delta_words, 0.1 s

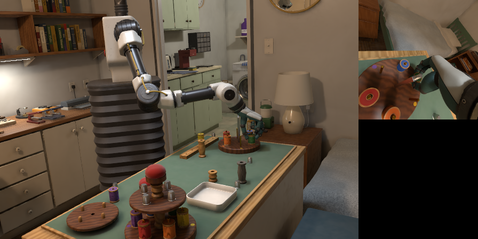R 274 412 1315, 1 100 2, 98 -1 18, 23, tips 15 28 125, 24 66 126, 6 65 126, -10 43 56, -22 41 51. Base. Camera 479, -2 24 97, 100 7 0

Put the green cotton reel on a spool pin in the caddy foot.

R right 0 open 6t500496500i500504500m500504500r500500500l501499500 B500500500
